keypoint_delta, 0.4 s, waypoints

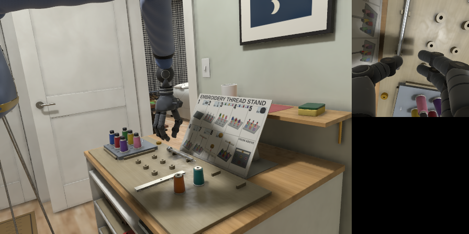R -53 303 1036, -2 100 -2, -74 -2 -68, 27, tips 0 -26 177, 15 24 178, -15 24 178. Camera 422, -2 21 98, 100 8 0

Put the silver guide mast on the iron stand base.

R539538487510500499494502504t500500501i500501500m500501501
